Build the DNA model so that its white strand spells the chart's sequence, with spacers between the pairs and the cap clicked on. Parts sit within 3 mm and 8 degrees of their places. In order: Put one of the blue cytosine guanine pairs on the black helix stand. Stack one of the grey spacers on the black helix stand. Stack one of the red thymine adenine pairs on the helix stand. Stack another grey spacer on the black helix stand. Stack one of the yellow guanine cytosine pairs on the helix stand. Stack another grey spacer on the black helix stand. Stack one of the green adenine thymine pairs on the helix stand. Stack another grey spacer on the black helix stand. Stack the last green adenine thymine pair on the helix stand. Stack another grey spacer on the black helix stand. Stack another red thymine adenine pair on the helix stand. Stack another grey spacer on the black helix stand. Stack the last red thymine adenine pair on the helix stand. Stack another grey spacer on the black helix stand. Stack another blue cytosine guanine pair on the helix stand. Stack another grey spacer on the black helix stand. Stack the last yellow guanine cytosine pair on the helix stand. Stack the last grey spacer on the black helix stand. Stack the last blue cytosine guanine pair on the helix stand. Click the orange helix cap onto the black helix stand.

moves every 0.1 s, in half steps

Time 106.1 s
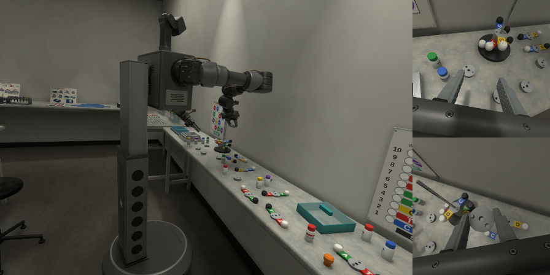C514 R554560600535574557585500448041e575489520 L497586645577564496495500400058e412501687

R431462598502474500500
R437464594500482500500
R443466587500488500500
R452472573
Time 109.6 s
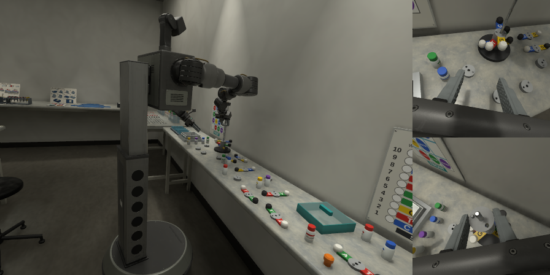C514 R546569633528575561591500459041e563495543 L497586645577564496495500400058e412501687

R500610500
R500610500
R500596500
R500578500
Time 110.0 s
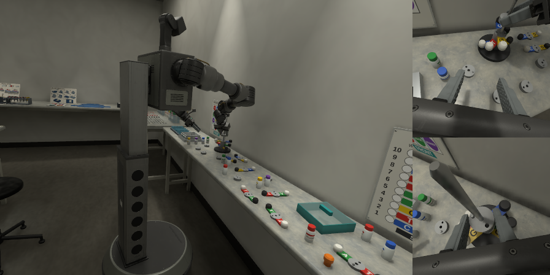C514 R546588633527575561591500459041e561508542 L497586645577564496495500400058e412501687

R500556498
R500538498
R500524500
R498516500
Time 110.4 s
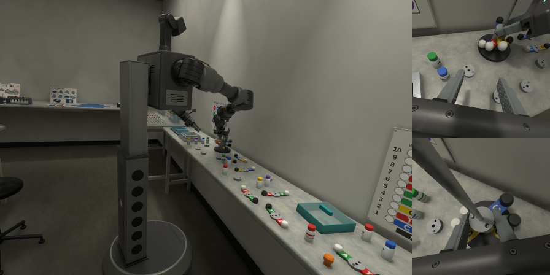C514 R546596633527574561591500459041e559514542 L497586645577564496495500400058e412501687

R500510500
hold
hold
hold
R500502500498500500514
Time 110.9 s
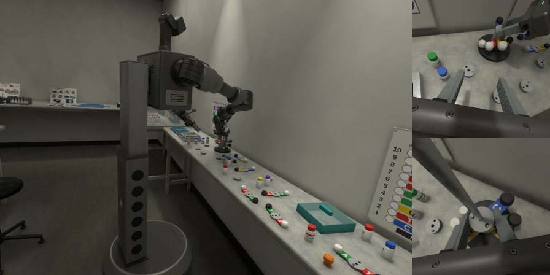C514 R546596633528574561591500459041e559514542 L497586645577564496495500400058e412501687

hold
hold
hold
R500496498
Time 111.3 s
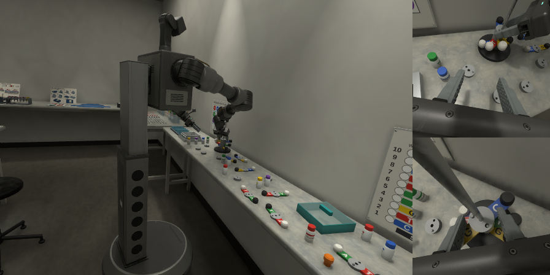C514 R546597633528575560591500459055e558514542 L497586645577564496495500400058e412501687

R497488490
R493478480
R490466468
R493460454500504500500
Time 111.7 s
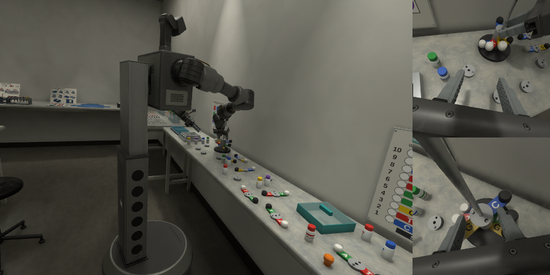C514 R544593630528575560591500459055e561512540 L497586645577564496495500400058e412501687

R518466431498516502500
R547480407496530502495e533490452
R570494392494548504500e526500457
R580502385490562507500e514510469
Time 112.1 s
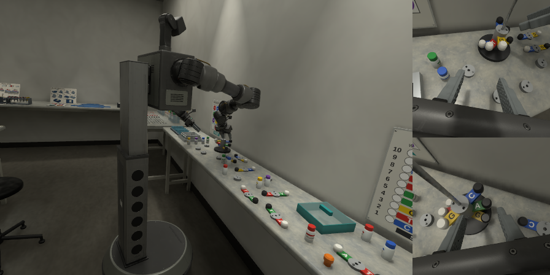C514 R551588614536576554583500444051e567510532 L497586645577564496495500400058e412501687

R582506385490572509495e503512486
R580508383491578511500e500488504
R578510382491580511496e503464514
R577510380493580510500e509444512
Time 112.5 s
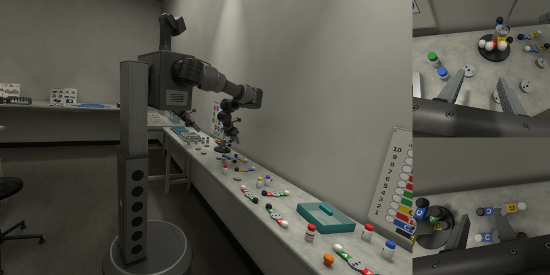C514 R566590592550582528547501412042e568509530 L497586645577564496495500400058e412501687

R573510380493578512500e514436501
R571510376495578512500e518434491
R567508376497578514500e519440479
R565508374499578512500e522448467
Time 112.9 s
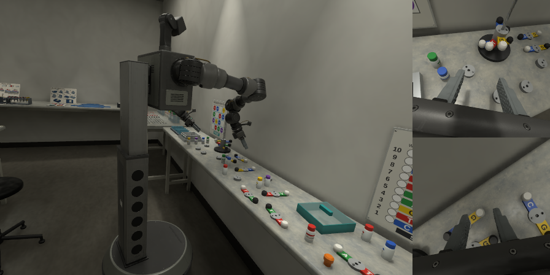C514 R579591569551586500499501400042e571497528 L497586645577564496495500400058e412501687

R559508377501576514500e524452457
R555508377503576512500e527464442
R551506379505574512500e530484422
R549506377507576512500e531496404
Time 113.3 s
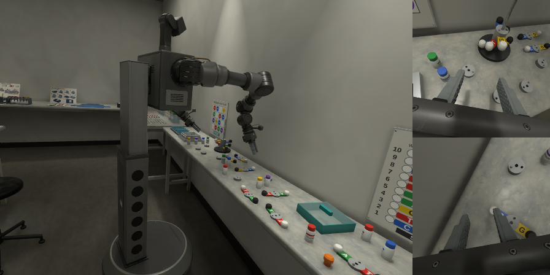C514 R590593546538590479451501413042e576490517 L497586645577564496495500400058e412501687

R545508375507576512500
R541506378509576510500
R537506376508576508500
R533508378510576505500
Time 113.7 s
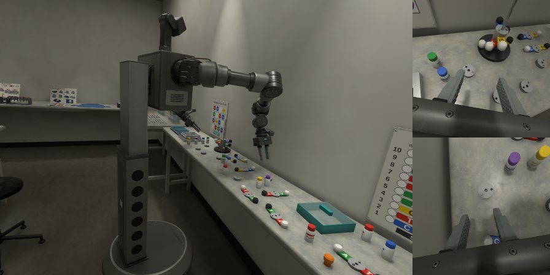C514 R598594523519593470415500447042e581491497 L497586645577564496495500400058e412501687

R531510378512578505500
R531510380514578503500e498506390
R531514378514578501500e492508392
R529520380512576499500e486514401
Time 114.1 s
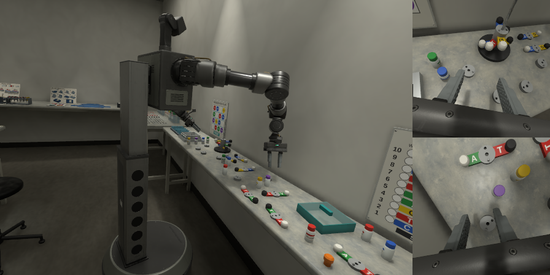C514 R604596499501596473400500496042e581493476 L497586645577564496495500400058e412501687

R530528384510564499500e483524413
R530532392508552500500
R525538408506534498500
R520540429504518498500
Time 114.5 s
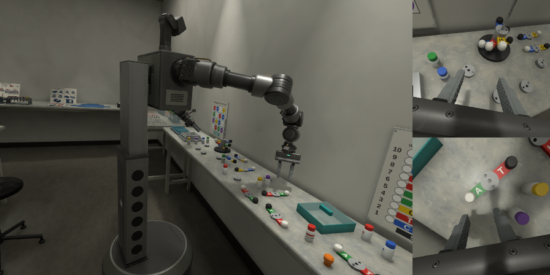C514 R609602479493598480405500532042e578498462 L497586645577564496495500400058e412501687

R513534453
R511524473500502500500
hold
R502504498
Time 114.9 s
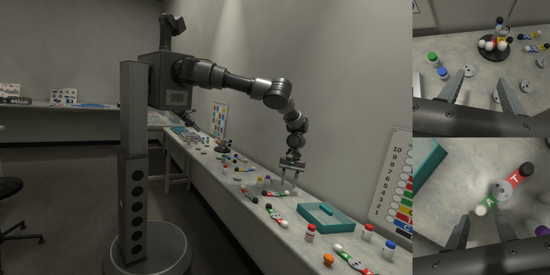C514 R612607472492598481406500535042e577501460 L497586645577564496495500400058e412501687

hold
hold
R498510496
R496522492
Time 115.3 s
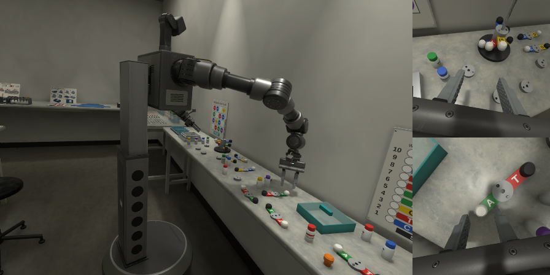C514 R611608472492598480406500535042e577501460 L497586645577564496495500400058e412501687

R496532492
R498534494500502500500
R498530496
R500520498
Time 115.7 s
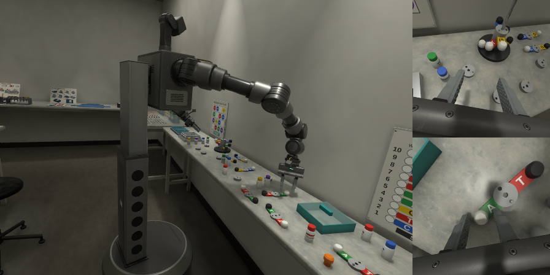C514 R611615471492598480407500536042e576505462 L497586645577564496495500400058e412501687

R500510500
hold
hold
R500500500500500500477
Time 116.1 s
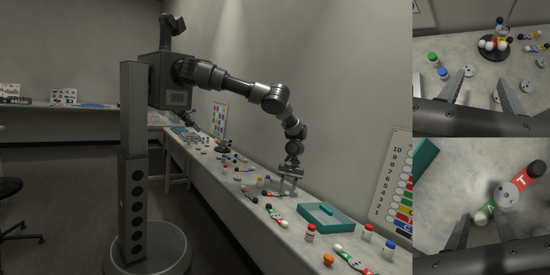C514 R611615471492598480407500536042e576506462 L497586645577564496495500400058e412501687

hold
R502500500
hold
hold
hold
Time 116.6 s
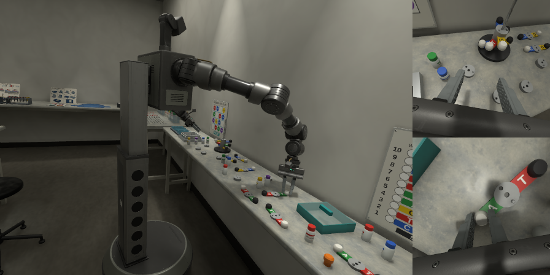C514 R611615471492598480407500536024e576507463 L497586645577564496495500400058e412501687

R500486500500500500490
R498470500500498500500
R495442510500494500500
R487420523500486500500
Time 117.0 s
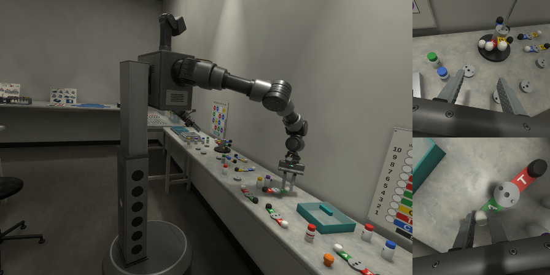C514 R611608472493598480406500534024e576503460 L498586645577564496495500400058e412501687

R476408545500468500500
R465412564500452500500e503438488
R462428574500440500500
R462440578500434500500
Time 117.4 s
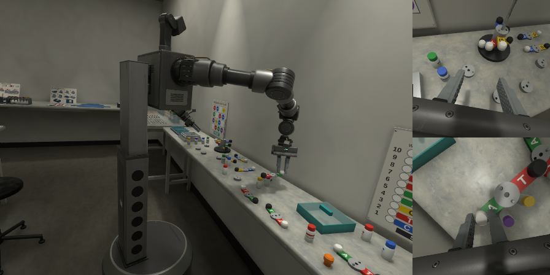C514 R605593483500598479400501502024e576492456 L497586645577564496495500400058e412501687

R462452578500430502500
R462456578500430502500
R460462580500432502500
R459462582500432500500e510474541
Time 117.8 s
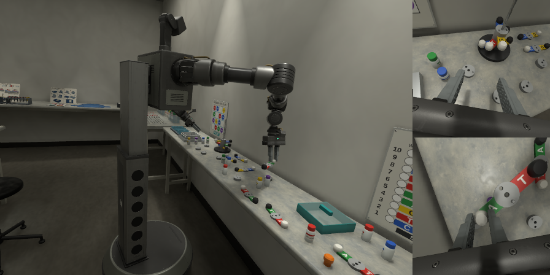C514 R597585499509598481410500457024e578487461 L497586645577564496495500400058e412501687

R459464586500432500500e513472549
R457466587500430500500e509474556
R455468591500430500500e509476562
R457472589500432500500e508478566
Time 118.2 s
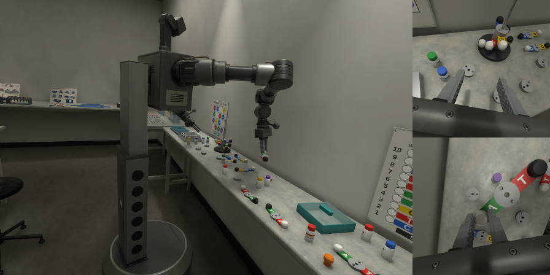C514 R589579515517598487438500422024e580482471 L497586645577564496495500400058e412501687

R457466593500432500500e506462572
R455468593500430500500e502458578
R453474593500430500500e500468574
R453472595500430502500e498478570
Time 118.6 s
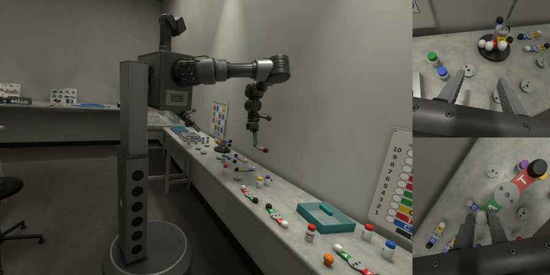C514 R581573533521598496480500402024e581475485 L497586645577564496495500400058e412501687

R453472595500432502500e496478568
R453472593500432500500
R453472595500432500500
R451472597500430500500
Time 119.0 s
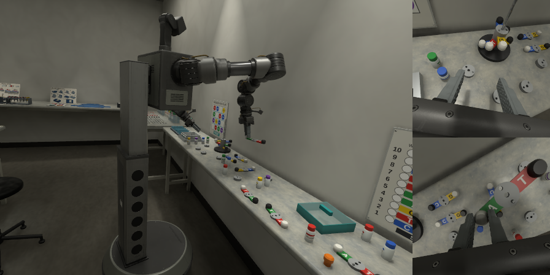C514 R572567551520598505525500403024e580471498 L497586645577564496495500400058e412501687

R451474597500430500500
R451474595502432500500
R453474593502432500500
R453474591500432500500
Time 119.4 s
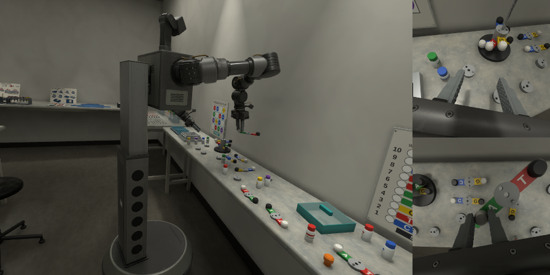C514 R563562569516598514565500424024e577468510 L497586645577564496495500400058e412501687

R453474591500432500500
R451474593500430500500
R453474591502430500500
R453476587500430500500
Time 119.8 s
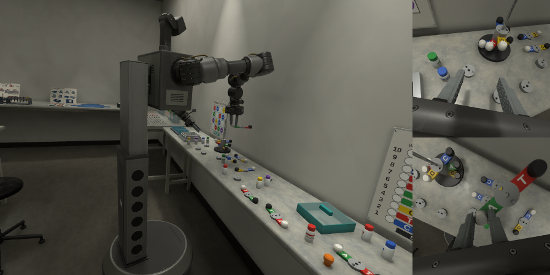C514 R554558587508598519592500461024e573466522 L497586645577564496495500400058e412501687

R451474589500430500500
R451476591500432500500
R451476591502438500500
R453476589502446500500
